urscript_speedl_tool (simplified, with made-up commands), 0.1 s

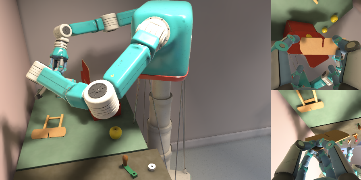R -374 452 1036, -9 80 -59, 64 -41 -65, 1, tips 0 -7 122, 7 0 123, 0 8 123, -8 0 123. L -329 468 957, 8 61 79, -99 16 -2, 95, tips 0 54 123, 54 0 123, 0 -54 123, -54 0 123. Base. Camera 733, 0 46 89, 100 0 0

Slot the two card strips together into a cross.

right: speedl(in_tool([0.011, 0.016, -0.023, -0.04, -0.05, 0.32]), a=5)
right: rq_move(255)
right: set_thumb([0.000, 0.000, 0.000])
right: set_index([0.000, 0.000, 0.000])
right: set_middle([0.000, 0.000, 0.000])
right: set_ring([0.000, 0.000, 0.000])
left: speedl(in_tool([0.096, 0.096, -0.018, -0.41, 0.41, -0.30]), a=5)
left: rq_move(61)
left: set_thumb([0.000, 0.000, 0.000])
left: set_index([0.000, 0.000, 0.000])
left: set_middle([0.000, 0.000, 0.000])
left: set_ring([0.000, 0.000, 0.000])
set_base([0.000, 0.000, 0.00])
